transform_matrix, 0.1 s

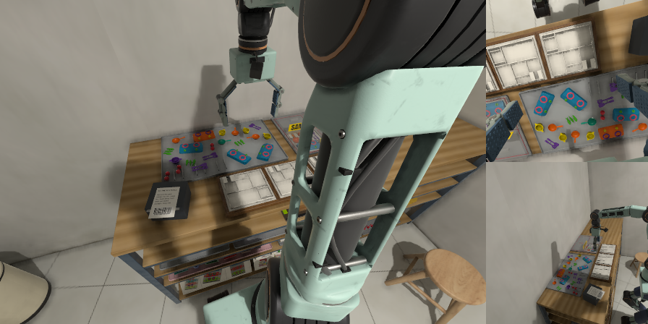R 448 -71 295, 0 0 -100, 0 100 0, 138. Base. Camera -3 109 603, 67 -23 -70, -33 -94 0
matrix: -1.000 0.000 0.001 0.448 0.000 1.000 0.000 -0.071 -0.001 0.000 -1.000 0.295; gripper: 0.138
base: 0.000 0.000 0.000

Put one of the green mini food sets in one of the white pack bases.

matrix: -1.000 0.000 0.001 0.448 0.000 1.000 0.000 -0.072 -0.001 0.000 -1.000 0.295
base: 0.007 0.017 -0.015
